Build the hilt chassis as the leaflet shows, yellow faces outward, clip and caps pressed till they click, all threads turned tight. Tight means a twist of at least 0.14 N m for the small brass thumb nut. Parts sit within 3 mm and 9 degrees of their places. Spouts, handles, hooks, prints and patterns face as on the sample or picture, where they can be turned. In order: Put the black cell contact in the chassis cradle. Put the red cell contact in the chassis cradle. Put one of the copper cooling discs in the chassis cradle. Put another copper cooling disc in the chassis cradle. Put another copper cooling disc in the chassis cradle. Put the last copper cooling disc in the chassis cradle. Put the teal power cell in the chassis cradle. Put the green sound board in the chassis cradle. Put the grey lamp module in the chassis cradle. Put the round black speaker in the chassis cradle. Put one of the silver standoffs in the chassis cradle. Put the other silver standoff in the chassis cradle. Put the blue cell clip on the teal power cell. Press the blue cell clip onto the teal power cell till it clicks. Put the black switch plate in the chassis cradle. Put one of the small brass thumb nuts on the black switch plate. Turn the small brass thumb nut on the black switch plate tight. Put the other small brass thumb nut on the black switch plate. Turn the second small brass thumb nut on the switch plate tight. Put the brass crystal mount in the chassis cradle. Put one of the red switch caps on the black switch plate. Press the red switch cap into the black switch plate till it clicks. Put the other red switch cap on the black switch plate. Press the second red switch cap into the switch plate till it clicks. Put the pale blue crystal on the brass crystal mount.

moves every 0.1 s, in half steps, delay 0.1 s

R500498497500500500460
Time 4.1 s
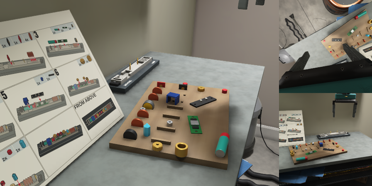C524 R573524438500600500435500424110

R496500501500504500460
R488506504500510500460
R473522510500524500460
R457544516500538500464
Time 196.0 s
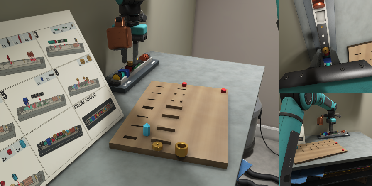C524 R494578489500600500599500488026

R500498497500436500500
hold
R500496497502490499490
hold
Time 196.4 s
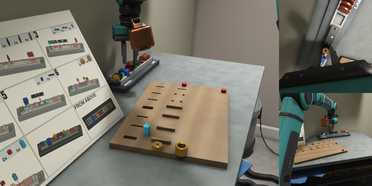C524 R494578489500600500597500525026

R499496498
hold
R499496498500508500500
R499496498500546500500
R499496498500590500500
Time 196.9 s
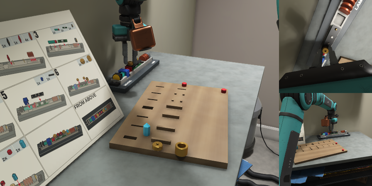C524 R495578489500600500597500525020

R499496498500626500500
R499496498501644502500
R499496498501652502500
R500496497501648502500
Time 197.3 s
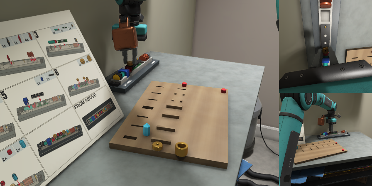C524 R494578489500600500593500464020

R500496497501610502500
hold
hold
hold
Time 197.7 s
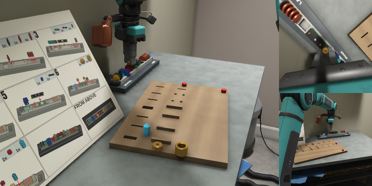C524 R494578489500600500559500420020

hold
R500496497500502500500
hold
hold
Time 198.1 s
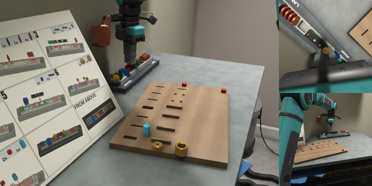C524 R494578489500600500557500418020

hold
R500496497500500500510
R500496497500500500506
hold
hold
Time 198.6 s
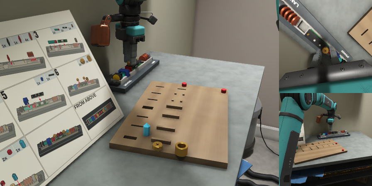C524 R494578489500600500557500418026

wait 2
R499496498500492500500
R499496498500454500500
R499496498500410500500
R500498497500374500500
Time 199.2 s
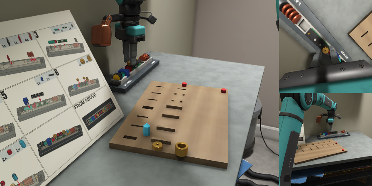C524 R494578489500600500571500429026

R500498497500356500500
R500498497500350500500
R500496497500356500500
R500496497500392500500
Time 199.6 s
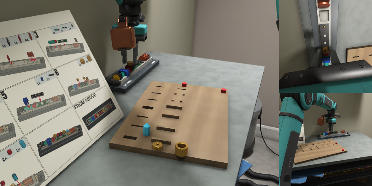C524 R494578489500600500600500498026

R500496497502436499500
hold
R500496497502490499490
R500496497500498500500
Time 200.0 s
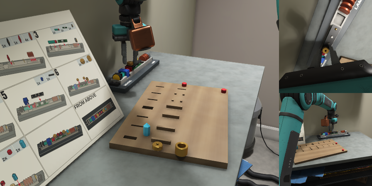C524 R494578489500600500597500526025

hold
hold
R499496498500508500500
R499496498500546500500
R499496498500590500500
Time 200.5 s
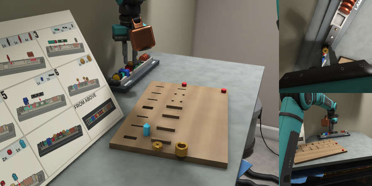C524 R495578489500600500597500524020

R499496498501626502500
R499496498501644502500
R499496498501650502500
R499496498501646502500
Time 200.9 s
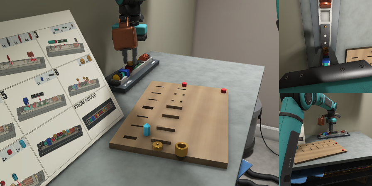C524 R494578489501600500593499463020

R500496497501608502500
R500496497501564502500
hold
hold
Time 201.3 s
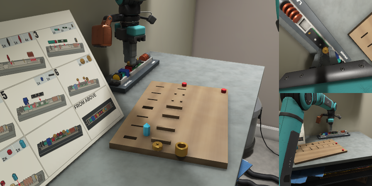C524 R494578489500600500559500420020

hold
hold
R500496497500500500510
R500496497500500500506
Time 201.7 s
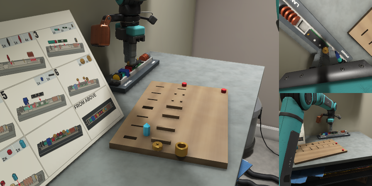C524 R494578489500600500558500418020

hold
hold
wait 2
R499498498500494500500
R499498498500456500500
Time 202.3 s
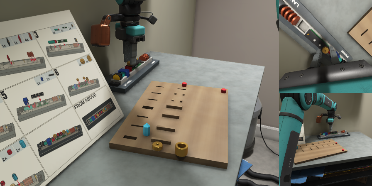C524 R494578489500600500558500419026

R499498498500412500500
R500496497500374500500
R500496497500356500500
R500496497500350500500
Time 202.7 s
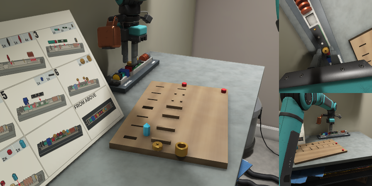C524 R494578489500600500591500459026

R500496497500354500500
R500498497500392500500
R500496497500436500500
hold
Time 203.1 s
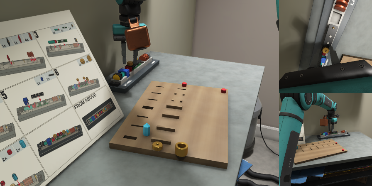C524 R494578489500600500598500522026

R502496499502490499490
hold
hold
hold
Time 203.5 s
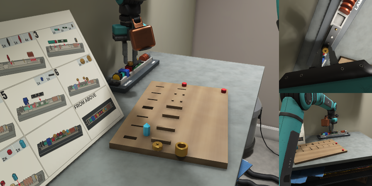C524 R495578489500600500597500526020

R499498498500508500500
R499498498500546500500
R499498498500590500500
R499498498500626500500
R499498498500644500500
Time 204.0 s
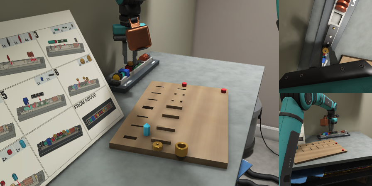C524 R494578489500600500600500501020

R499498498501652502500
R500498497501646502500
R500498497503610500500
hold
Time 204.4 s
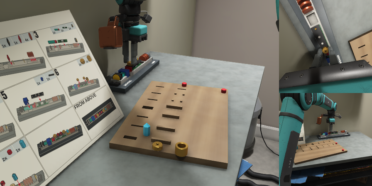C524 R494578489500600500572500431020

R500498497500528500500
hold
hold
hold
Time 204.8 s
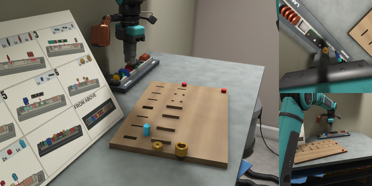C524 R494578489500600500558500418020

R500496497500500500510
R500496497500500500506
hold
hold
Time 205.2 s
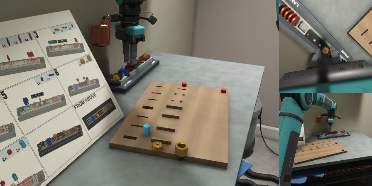C524 R494578489500600500557500418026

R499496498500492500500
R499498498500454500500
R500498497500410500500
R500498497500374500500
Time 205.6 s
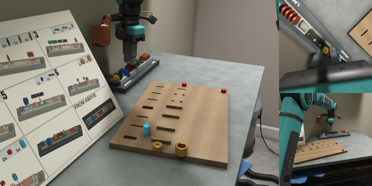C524 R494578489500600500565500424026

R500496497500356500500
R500496497500350500500
R500496497500356500500
R500496497500392500500
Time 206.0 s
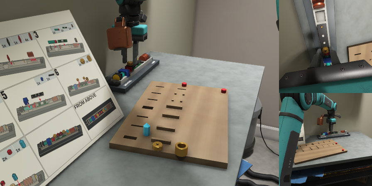C524 R494578489500600500599500488026

R500496497500436500500
hold
R499498498502490499490
hold
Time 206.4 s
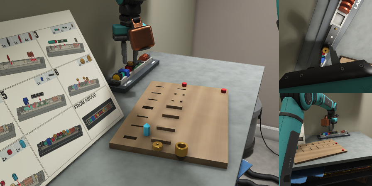C524 R494578489500600500597500525026

hold
hold
R499498498500508500500
R499498498500546500500
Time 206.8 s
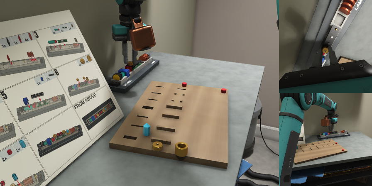C524 R495578489500600500597500526020

R499498498500590500500
R499498498501628502500
R499498498501646502500
R499498498501652502500
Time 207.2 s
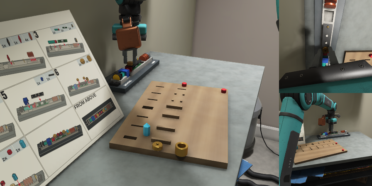C524 R494578489501600500596500473020

R500498497501646502500
R500498497501608502500
R500498497501564502500
hold
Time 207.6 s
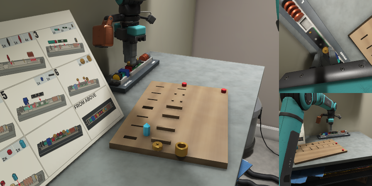C524 R494578489500600500561500421020

hold
hold
hold
R500498497500500500510
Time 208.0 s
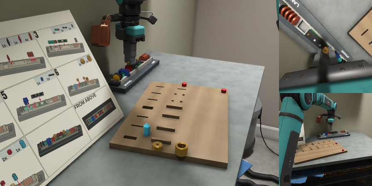C524 R494578489500600500558500418020

R500498497500500500506
hold
hold
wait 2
R499496498500492500500
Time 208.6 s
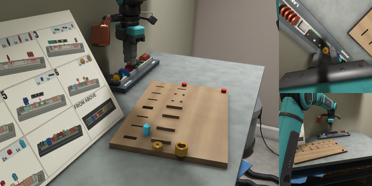C524 R494578489500600500558500418026

R499496498500456500500
R499496498500412500500
R500496497500374500500
R500496497500356500500
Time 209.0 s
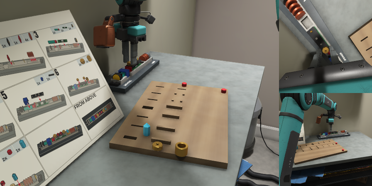C524 R494578489500600500582500442026

R500496497500350500500
R500496497500354500500
R500496497500392500500
R500496497502436499500
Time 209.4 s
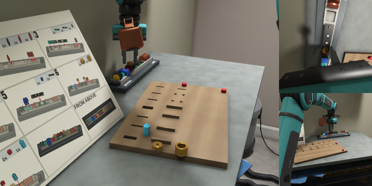C524 R494578489500600500599500514026

hold
R500498497502490499490
R502498499500498500500
hold
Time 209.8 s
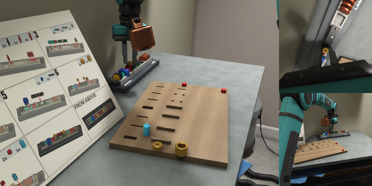C524 R495578489500600500597500526020

R499498498
R499498498500508500500
R499498498500546500500
R499498498500588500500
R499498498501626502500
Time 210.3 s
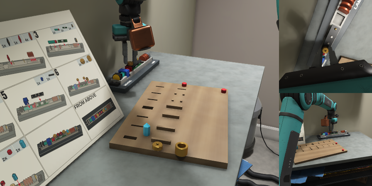C524 R495578489500600500599500516020

R499498498501644502500
R499498498501652502500
R499498498501646502500
R500498497501608502500
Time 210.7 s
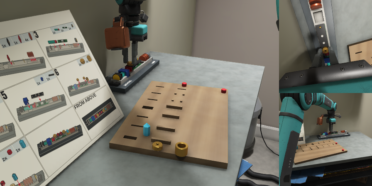C524 R494578489500600500584500445020

R500498497501564502500
hold
hold
hold
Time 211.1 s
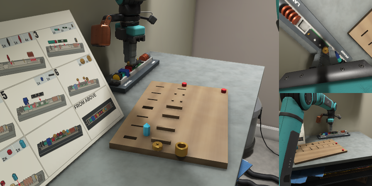C524 R494578489500600500558500419020

hold
R500498497500500500510
R500498497500500500506
hold
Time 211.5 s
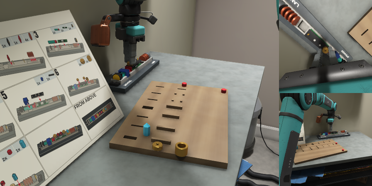C524 R494578489500600500558500418030

hold
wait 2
R499496498500492500500
R499496498500456500500
R499496498500412500500
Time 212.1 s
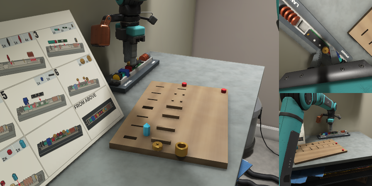C524 R494578489500600500559500419026

R500496497500374500500
R500496497500356500500
R502496499500350500500
R502496499500354500500
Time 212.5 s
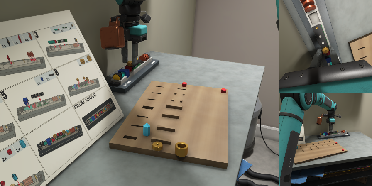C524 R494578489500600500595500468026

R500498497502392499500
R500498497502436499500
hold
R500496497500490500490
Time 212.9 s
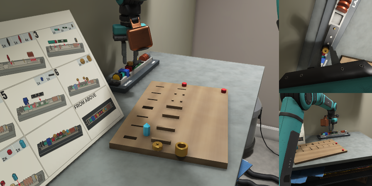C524 R494578489500600500597500523026

hold
hold
hold
R499496498500508500500
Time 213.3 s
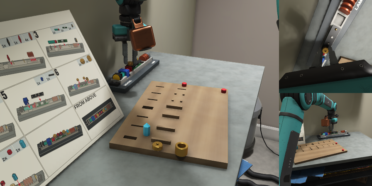C524 R495578489500600500597500526020

R499496498500546500500
R499496498500590500500
R499496498500626500500
R499496498500644500500
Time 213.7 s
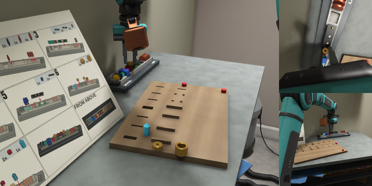C524 R495578489500600500600500492020

R499496498500652500500
R500496497501646502500
R500496497501610502500
hold
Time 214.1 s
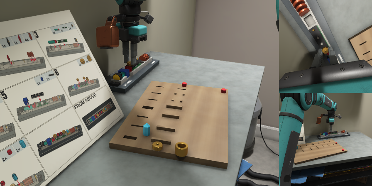C524 R494578489500600500567500426020

R500496497500528500500
hold
hold
hold
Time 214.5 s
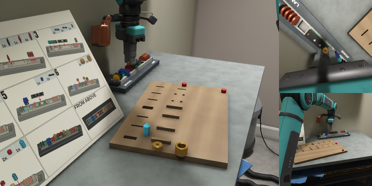C524 R494578489500600500558500418020

R500496497500500500510
R500496497500500500506
hold
hold
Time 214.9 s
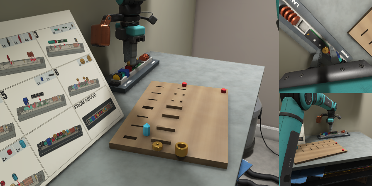C524 R494578489500600500558500418026

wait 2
R499496498502494499500
R499496498502456499500
R499496498500412500500
R500498497500374500500
R500498497500356500500
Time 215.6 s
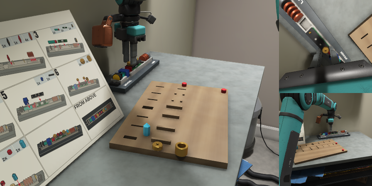C524 R494578489500600500576500435026

R500498497500350500500
R500496497500354500500
R500496497500392500500
R500496497500436500500
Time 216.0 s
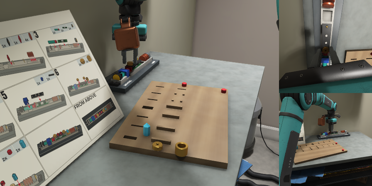C524 R494578489500600500600500507026

hold
R500496497500490500491
hold
hold
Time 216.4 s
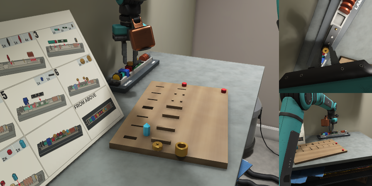C524 R495578489500600500597500526021

hold
R499498498500508500496
R499498498500546500500
R499498498500590500500
